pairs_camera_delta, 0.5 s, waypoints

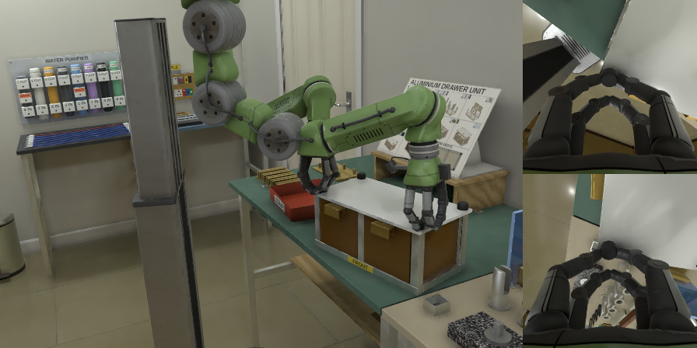R 360 107 1052, 14 96 23, 69 -26 67, 17, tips 17 -18 146, 18 16 146, -18 5 145, -18 -3 146. L 148 39 1307, 0 98 22, 85 11 -51, 18, tips 20 16 145, 18 -18 145, -18 -5 145, -18 4 145. Base. Camera 621, -6 -95 -30

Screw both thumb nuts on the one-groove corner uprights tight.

R: position x=-9 y=+0 z=-4 rotation rx=+1.8 ry=+26.2 rz=+8.6 grip=-17 thumb thumb_x=+1 thumb_y=+33 thumb_z=-19 index index_x=-2 index_y=-45 index_z=-32 middle middle_x=+0 middle_y=-42 middle_z=-35 ring ring_x=+0 ring_y=+43 ring_z=-38 | L: position x=-1 y=+0 z=+0 rotation rx=-0.2 ry=+0.3 rz=+0.1 grip=-15 thumb thumb_x=-2 thumb_y=-33 thumb_z=-19 index index_x=+2 index_y=+45 index_z=-31 middle middle_x=+0 middle_y=+42 middle_z=-36 ring ring_x=+0 ring_y=-41 ring_z=-34 | base forward=+0 left=+0 turn_left=+0.0
